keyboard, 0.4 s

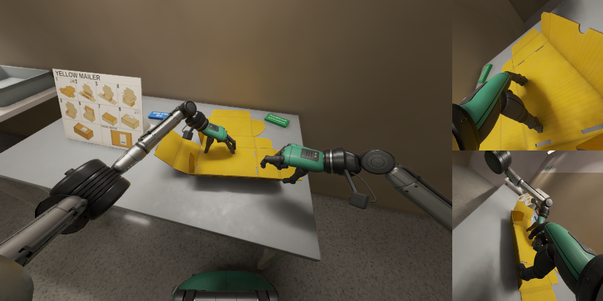R 145 378 261, -37 91 18, -82 -41 39, 43, tips 15 7 118, 15 86 119, 6 44 74, -10 40 66, -22 39 60. L -29 475 446, 3 100 2, -100 3 0, 96, tips 15 12 123, 24 -106 124, 7 -105 126, -10 -40 66, -21 -39 59. Base. Head 0 38. Camera 1270, 0 73 69, 100 0 0

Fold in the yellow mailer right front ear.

R> d5 f31 w30 i1 j3 x1 L> middle 0 -1 0
